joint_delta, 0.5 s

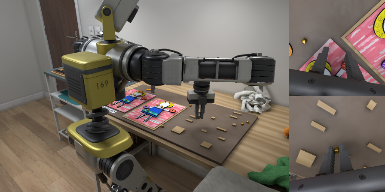R joints 90 56 -109 124 79 -74 23, 349 -206 69, 0 0 -100, 73 -68 0, 12. L joints 93 41 -110 100 89 -72 5, 448 182 70, 0 -1 -100, -80 -60 0, 35. Torso joints 392. Base. Camera -427 -668 555, 63 67 -40, 72 -70 -3

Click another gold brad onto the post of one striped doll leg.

R468313519592457465700488 L488514494276565503501500 T497 B500500500
